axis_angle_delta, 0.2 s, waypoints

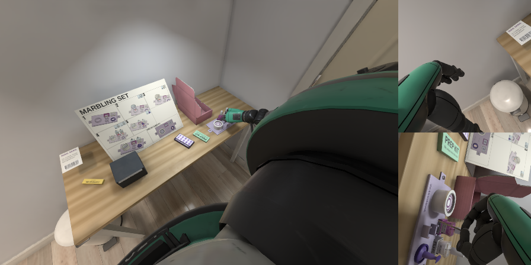R 411 -557 84, 62 -45 -64, 59 81 0, 0, tips 18 40 105, 20 51 108, 7 44 65, -10 42 58, -22 41 53. L 429 447 303, 0 0 -100, -100 0 0, 96, tips 15 12 123, 21 -106 124, 4 -106 125, -13 -107 122, -28 -104 102. Base. Head -39 49. Camera 79 -49 639, 48 -42 -77, -63 -78 3

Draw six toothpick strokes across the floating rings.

right position: 6.4 2.7 -0.6; rotation: -0.24 -0.22 0.94 2.2; thumb: 0.0 0.3 -0.1; index: 0.1 -0.3 -0.2; middle: 0.0 0.0 0.0; ring: 0.0 0.0 0.0; little: 0.0 0.0 0.1
left position: 0.0 0.0 0.0; rotation: 0.32 -0.88 -0.36 0.1
base: 0.0 0.0 0.0
head: 0.7 -0.3
